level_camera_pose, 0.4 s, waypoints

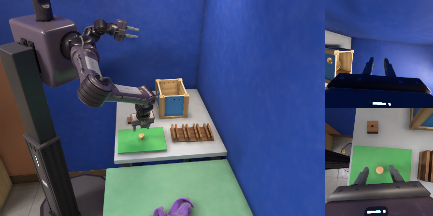R -98 815 1054, -13 91 40, 96 1 29, 60. L -147 452 1489, 90 25 35, 23 -97 8, 30. Base. Camera 1766, 1 55 84, 100 -2 0
R475704514487591540596501529060 L463613622590525535523403508030 B500500500

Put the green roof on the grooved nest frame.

R476717513488591541596500529060
